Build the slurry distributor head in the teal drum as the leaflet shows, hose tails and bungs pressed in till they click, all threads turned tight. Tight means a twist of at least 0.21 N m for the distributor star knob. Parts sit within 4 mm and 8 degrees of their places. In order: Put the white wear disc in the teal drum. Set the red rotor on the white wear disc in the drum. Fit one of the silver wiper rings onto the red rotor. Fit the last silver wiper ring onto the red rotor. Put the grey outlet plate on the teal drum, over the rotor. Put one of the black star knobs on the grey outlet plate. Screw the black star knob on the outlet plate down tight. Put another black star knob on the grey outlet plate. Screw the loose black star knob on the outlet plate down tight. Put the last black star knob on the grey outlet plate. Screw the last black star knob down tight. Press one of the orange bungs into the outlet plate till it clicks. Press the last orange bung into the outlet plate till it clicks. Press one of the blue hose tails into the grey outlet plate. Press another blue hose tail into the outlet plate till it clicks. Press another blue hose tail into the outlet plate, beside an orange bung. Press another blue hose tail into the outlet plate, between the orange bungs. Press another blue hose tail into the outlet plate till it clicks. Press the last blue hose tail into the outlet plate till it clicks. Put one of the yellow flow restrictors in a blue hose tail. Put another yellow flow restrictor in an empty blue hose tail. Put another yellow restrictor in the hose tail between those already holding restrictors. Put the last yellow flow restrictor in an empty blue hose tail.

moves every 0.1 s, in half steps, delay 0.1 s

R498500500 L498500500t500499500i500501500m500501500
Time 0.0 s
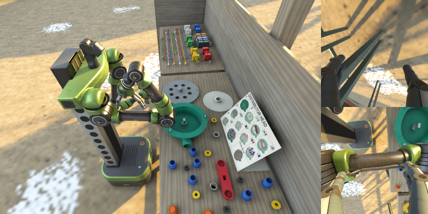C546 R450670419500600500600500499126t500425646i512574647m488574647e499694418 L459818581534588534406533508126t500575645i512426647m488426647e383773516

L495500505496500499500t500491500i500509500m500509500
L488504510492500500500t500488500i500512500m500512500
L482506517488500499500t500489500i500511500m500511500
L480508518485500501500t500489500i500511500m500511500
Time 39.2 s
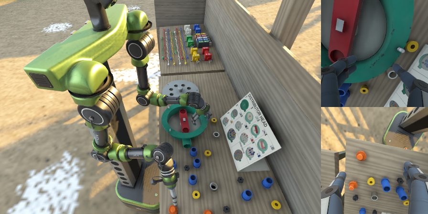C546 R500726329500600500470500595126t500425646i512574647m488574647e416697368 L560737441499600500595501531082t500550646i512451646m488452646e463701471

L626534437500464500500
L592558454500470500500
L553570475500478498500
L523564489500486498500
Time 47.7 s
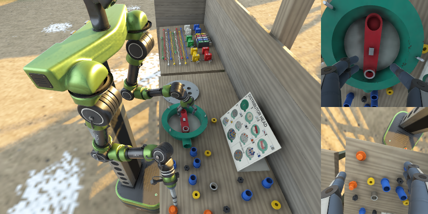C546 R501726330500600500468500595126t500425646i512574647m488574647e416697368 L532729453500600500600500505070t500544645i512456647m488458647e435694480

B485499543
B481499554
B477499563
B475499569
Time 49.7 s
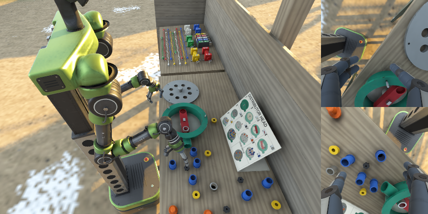C546 R511726371500600500427500568126t500427646i512572647m488572647e418697364 L478728495500600500585500552070t500544645i512456647m488458647e381694472

R591526450t500511500i500489500m500489500
R610534438t500510499i500490499m500490499
R622538430t500511500i500489500m500489500
R629540426t500507500i500495500m500495500
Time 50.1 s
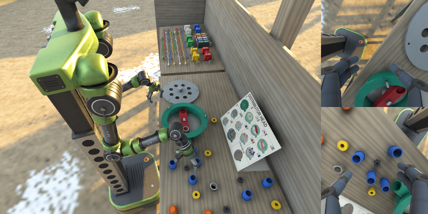C546 R525731363499600500427500568098t500442646i512557647m488557647e428699370 L478729495500600500585500552070t500544645i512456647m488458647e381694472

R631540424t500511501i500491501m500491501
R629542426t500502500i500497500m500497500
R623544431t500511500i500491500m500491500
R605548439t500527496i500479498m500479498
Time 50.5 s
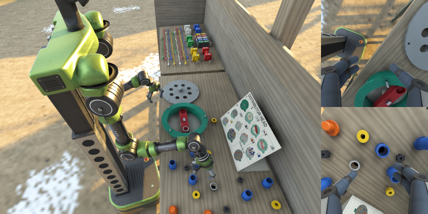C546 R549739350499600500427499568081t500451646i512549647m488549647e453701370 L478729495500600500585500552070t500544645i512456647m488458647e381694472

R584552453t500506500i500495500m500495500
R551552470t500492500i500505500m500505500
R526546485t500483501i500512500m500512500
R509530496
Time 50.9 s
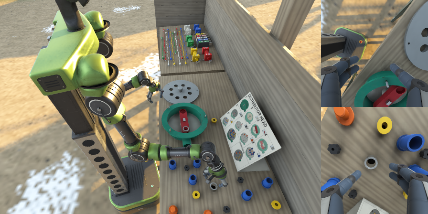C546 R560746344499600500427499568069t500457646i512543647m488543647e462699368 L478729494500600500585500552070t500544645i512456647m488458647e381694472

R500516498
hold
hold
hold
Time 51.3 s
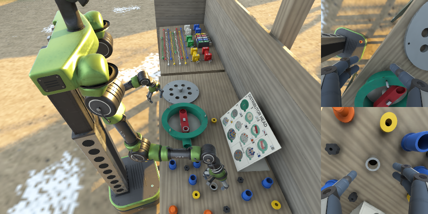C546 R560749344500600500427500568081t500450646i512549646m488549646e463699368 L478729494500600500585500552070t500544645i512456647m488458647e381694472

hold
hold
R498498502
R498496502
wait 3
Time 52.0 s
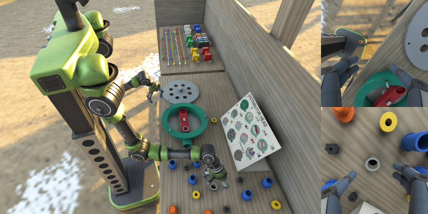C546 R560749344500600500427500568081t500450646i512549646m488549646e462699368 L478729494500600500585500552070t500544645i512456647m488458647e381694472

R497510495500502500500t500503500i500495500m500495500
R496522491t500511500i500488500m500488500
R497536487t500511500i500488500m500488500
R497542487t500511500i500488500m500488500
